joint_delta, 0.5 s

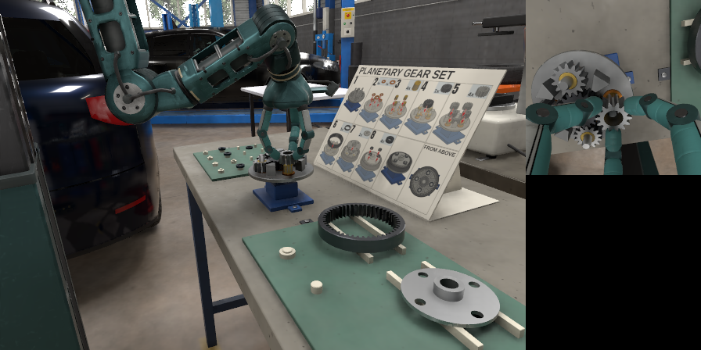R joints 29 0 119 37 -100 124, 380 -93 113, 0 0 -100, -77 -64 0, 30, tips 0 -21 152, 19 11 151, -23 13 153. Torso joints 843. Base. Camera -18 -715 318, 45 83 -32, 87 -49 -5

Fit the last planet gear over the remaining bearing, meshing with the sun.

R500493482498520484485t499520490i476494488m531480478 B500500500
